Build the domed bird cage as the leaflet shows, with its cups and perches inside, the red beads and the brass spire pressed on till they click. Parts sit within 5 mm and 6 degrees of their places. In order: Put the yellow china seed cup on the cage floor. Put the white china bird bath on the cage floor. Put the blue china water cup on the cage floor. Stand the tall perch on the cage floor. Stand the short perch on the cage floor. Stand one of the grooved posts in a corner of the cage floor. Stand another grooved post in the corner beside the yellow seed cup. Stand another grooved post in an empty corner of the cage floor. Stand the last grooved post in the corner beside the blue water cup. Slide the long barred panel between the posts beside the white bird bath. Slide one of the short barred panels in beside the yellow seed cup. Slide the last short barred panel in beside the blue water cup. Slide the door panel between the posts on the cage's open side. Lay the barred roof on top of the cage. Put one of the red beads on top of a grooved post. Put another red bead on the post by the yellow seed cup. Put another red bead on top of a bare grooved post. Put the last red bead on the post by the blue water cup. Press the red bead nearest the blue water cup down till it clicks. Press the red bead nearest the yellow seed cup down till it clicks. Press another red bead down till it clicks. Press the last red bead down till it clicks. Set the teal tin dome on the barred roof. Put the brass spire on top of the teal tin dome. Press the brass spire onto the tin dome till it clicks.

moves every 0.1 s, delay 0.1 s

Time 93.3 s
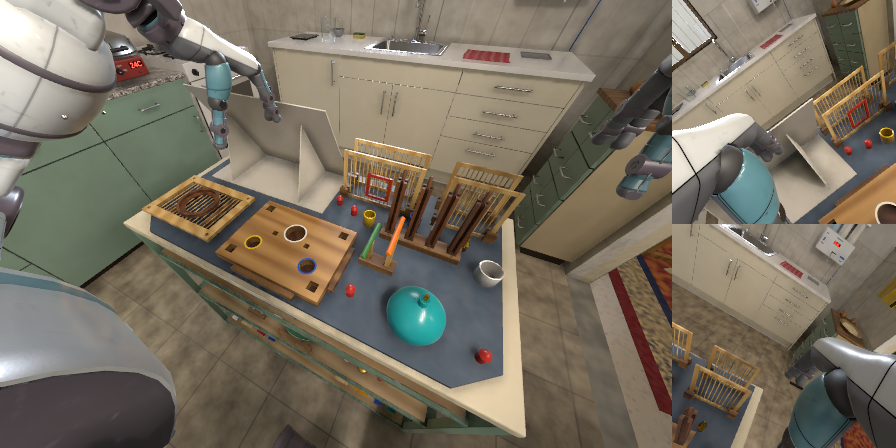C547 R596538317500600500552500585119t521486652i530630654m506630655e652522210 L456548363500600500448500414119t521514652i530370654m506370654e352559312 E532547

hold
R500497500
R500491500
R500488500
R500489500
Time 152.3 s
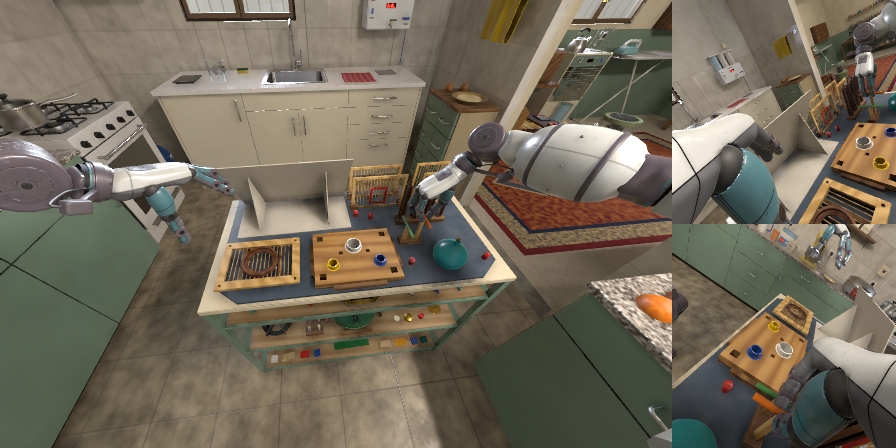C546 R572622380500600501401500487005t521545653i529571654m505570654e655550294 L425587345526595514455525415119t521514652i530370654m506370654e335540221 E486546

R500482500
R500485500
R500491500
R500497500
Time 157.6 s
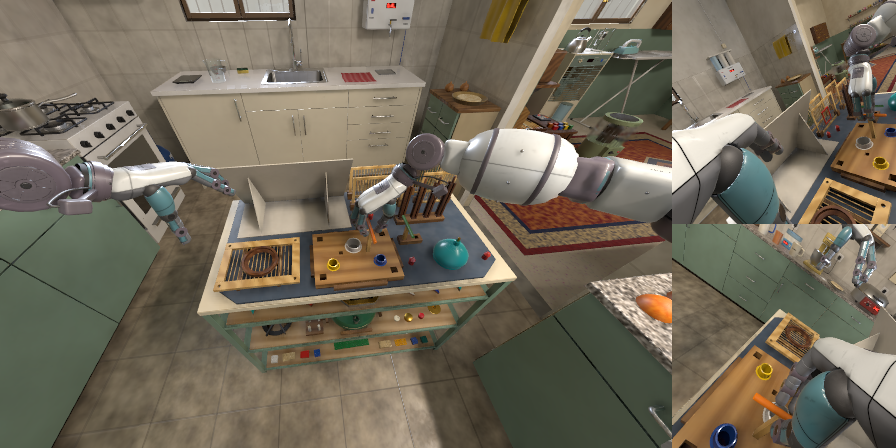C546 R527621364501600502401501484020t521537653i529578654m506578654e643554308 L425587345526595514455525415119t521514652i530370654m506370654e335540221 E486546

hold
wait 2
R500490500t500498500i500501500m500501500
R502480501e502491499
R511474504t500499500e505488496
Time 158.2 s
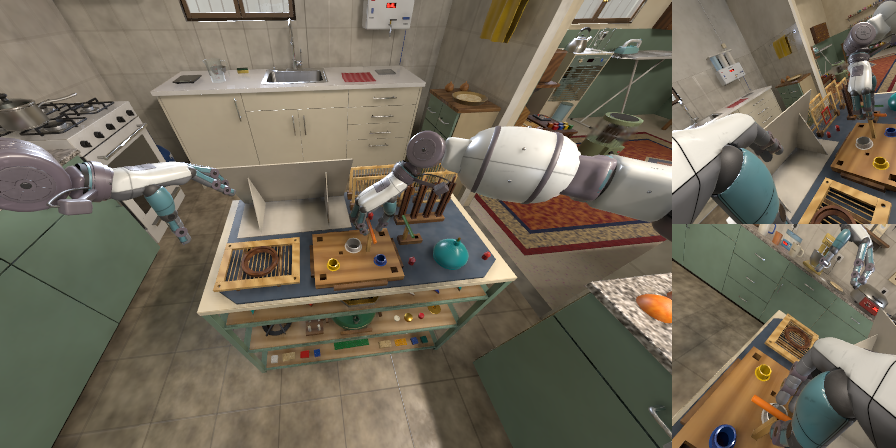C546 R527618364501600502401501484023t521536653i529579655m506580655e643553308 L425587345526595514455525415119t521514652i530370654m506370654e335540221 E486546

R522475509e509488492
R535481515
R544489519499501501500
R548501520499503501500
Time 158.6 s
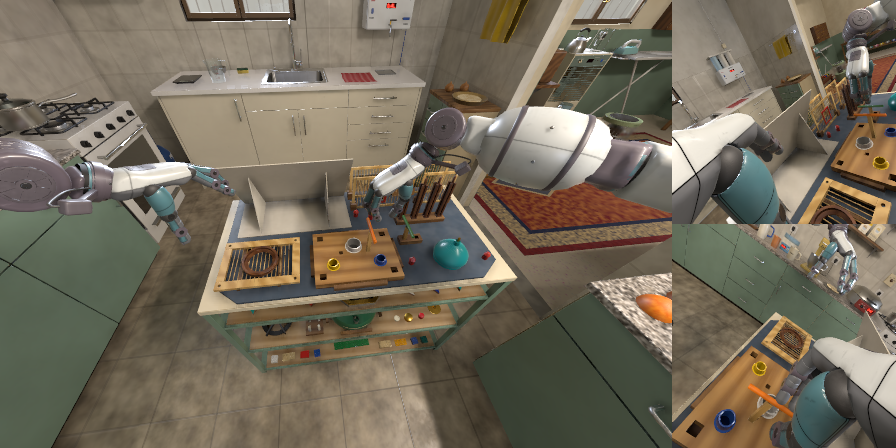C546 R538608369501600502401501484024t521536653i529580655m506580655e647549304 L425587345526595514455525415119t521514652i530370654m506370654e335540221 E486546

R547511520500503500500
R541521518500502500500e508500489
R533526515
R519526509
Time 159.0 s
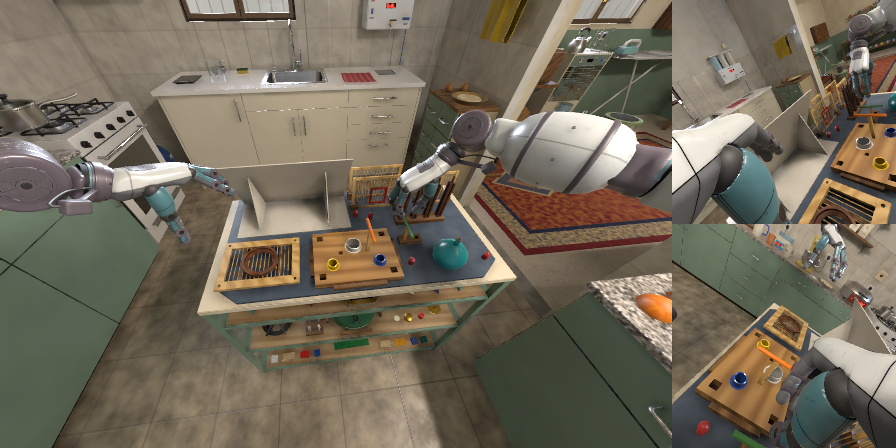C546 R557614377499600501401499487024t521536653i529580655m506580655e652549298 L425587345526595515455525415119t521514652i530370654m506370654e334540221 E486546

R507523503
R501512501
R500504499
hold
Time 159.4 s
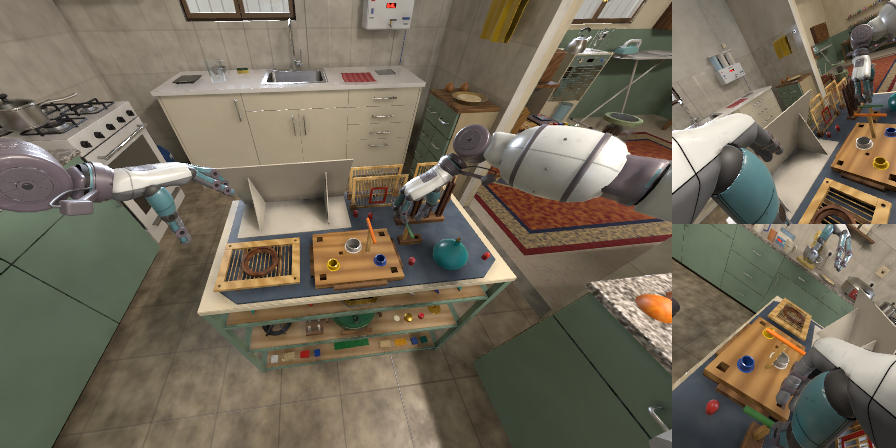C546 R561622378499600501401499487024t521536653i529580655m506580655e652551297 L425587345526595514455525415119t521514652i530370654m506370654e335540221 E486546

hold
R500510501
R501521502
R500524501
